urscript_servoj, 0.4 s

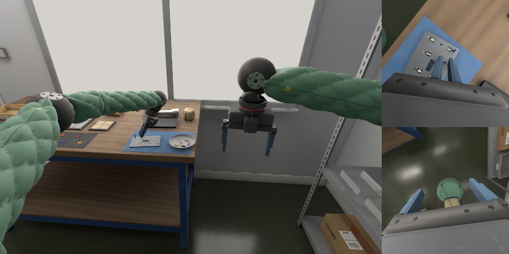R joints 96 36 -81 118 -81 99 -98, 640 -49 230, 0 0 -100, 0 -100 0, 110. L joints 94 31 -112 55 87 -100 143, 975 442 33, -26 43 -87, 85 52 -1, 13. Torso joints 616. Camera 156 18 551, 86 17 -47, 19 -98 0
servoj([1.6711, 0.6338, -1.4179, 2.0544, -1.4085, 1.7201, -1.7037]) # right
rq_move(0) # right
servoj([1.6488, 0.5461, -1.9612, 0.9570, 1.5166, -1.7404, 2.4964]) # left
rq_move(224) # left
set_torso([0.616])

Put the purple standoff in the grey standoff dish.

servoj([1.7361, 0.7043, -2.0329, 1.3285, 1.2610, -1.4032, 1.9161]) # left
